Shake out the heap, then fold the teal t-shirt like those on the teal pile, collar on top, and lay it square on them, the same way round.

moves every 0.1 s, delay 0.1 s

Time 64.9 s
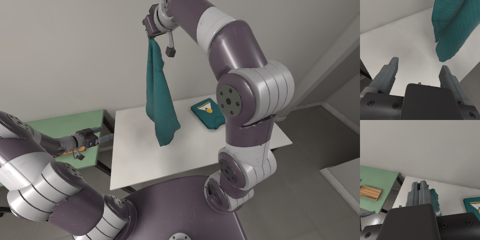C552 R475547394449550570579495561004e534536293 L402653349542558570586500448081e405560287

R505498490503490498500
R505498490503489498500
R506498490503489499500
R506498490503490499500
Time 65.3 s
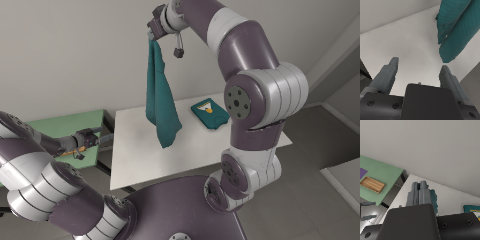C552 R477547390441549564569491572004e536535291 L402653349542558570586500448081e405560287

R506498490503490499500
R506498489503489499500
R506498490503490499500
R505498492502492499500
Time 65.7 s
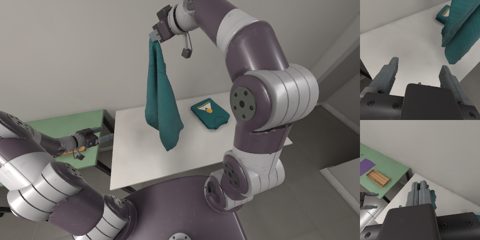C552 R479547386432547557558486581004e538535289 L402653349542558570586500448081e405560287

R504498493502494499500
hold
R501499498500499500500
R501499498
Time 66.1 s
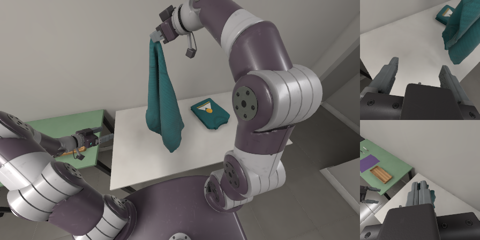C552 R480547384429547553552484584004e539535289 L402653349542558570586500448081e405560287

hold
hold
hold
L502501497499501500500
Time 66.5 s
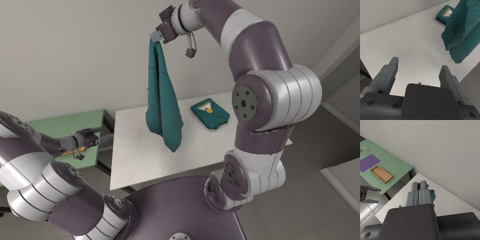C552 R480547384429547552552484584004e539535289 L402653349542558570586500448081e405560287

L504504493496502501500
L506508489494504502500
L507512485491506502500
L507515481489507503500
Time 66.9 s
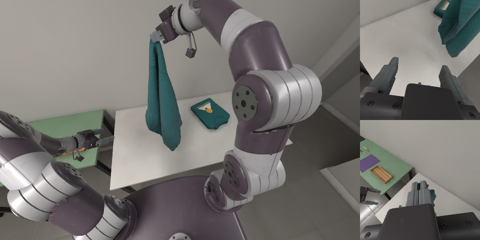C552 R480547384429547552552484584004e539535289 L403656346544563564583498445081e405560287

L505518476487509505500
L503520471485510507500
L499522468483511509500
L493522466482511512500
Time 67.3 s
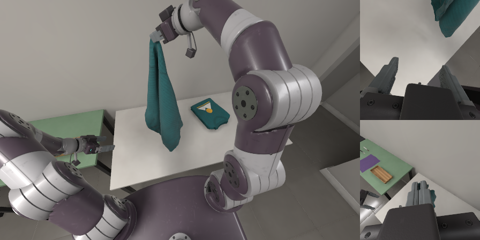C552 R480547384429547552552484584004e539535289 L405664336545578544576493436081e406560287

L485522466482511515500
L477520467483511518500
L469518471484511521500
L460515477486511524500
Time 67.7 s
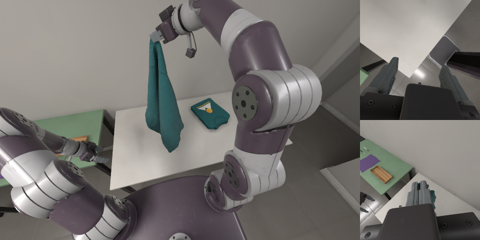C552 R480547384429547552552484584004e539535289 L397673322531594517567491426081e406560289

L454511486490511527500
L450507498496511528500
L450502512501512528500
L455498526506513526500
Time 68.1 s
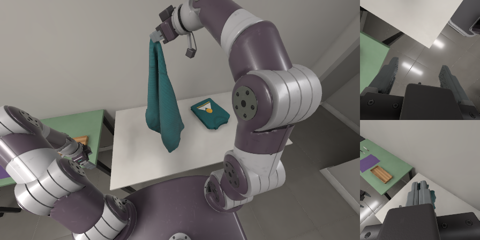C552 R480547384429547552552484584004e539535289 L377678319496600504556506417081e407561291

L464494539512514523500
L477491548516516517500
L492489553518519511500
L507489554518520506500e499505509
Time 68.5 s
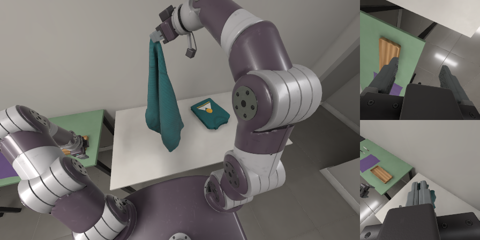C552 R480547384429547553552484584004e539535289 L364676336471592525531534411081e407564294

L522491553518521499500e500507508
L538494549518522491500e500509507
L552496543517520483500e499512508
Re500501501 L564498537515516473500e498516510
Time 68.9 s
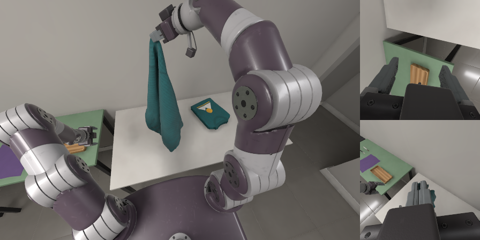C552 R480546384429547552552484584004e539534289 L375673357487583554508555417081e408566298

Re500499501 L569498527510511465500e497520510
L567496517505507460500e495522511
Re500498501 L559494509500504459500e494524509
L552491503496502460500e494524509
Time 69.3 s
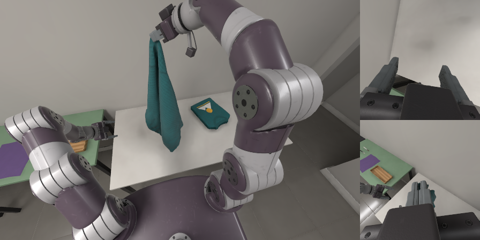C552 R480546384429547552552484584004e539534289 L402672368534571562525557422081e407573302

Re500499501 L544489498493501463500e496523507
L537488495491501466500e496522506
Re500500502 L531488493490501470500e497521505
L525489492490502474500
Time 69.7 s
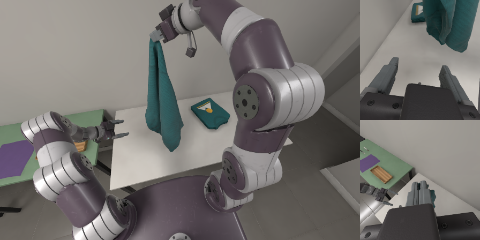C552 R480546384429547553552484584004e539534289 L419668368567551554547528416081e406581305

L519489492491503479500
L514492492493503484500
L510493494495502489500
L507496496496501493500
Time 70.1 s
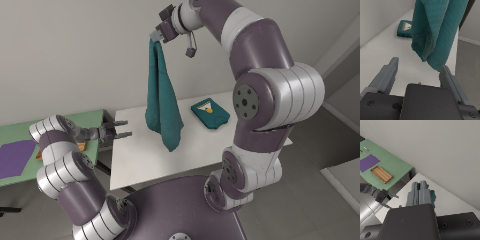C552 R480546384429547552552484584004e539534289 L426665365581536546548504413081e405587307

hold
hold
L501498499
hold
